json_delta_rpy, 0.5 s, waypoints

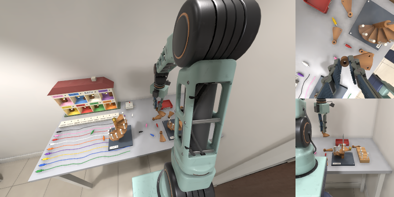R 455 -47 220, 0 0 -100, -71 -70 0, 20. Base. Camera 2 118 729, 73 -15 -67, -21 -98 0

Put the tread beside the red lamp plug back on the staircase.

{"arm": {"position": {"x": -41.7, "y": -90.8, "z": 47.2}, "rotation": {"roll": 0.4, "pitch": 0.5, "yaw": 13.1}, "grip": 0.00}, "base": {"forward": -0.2, "left": 0.0, "turn_left": 0.0}}
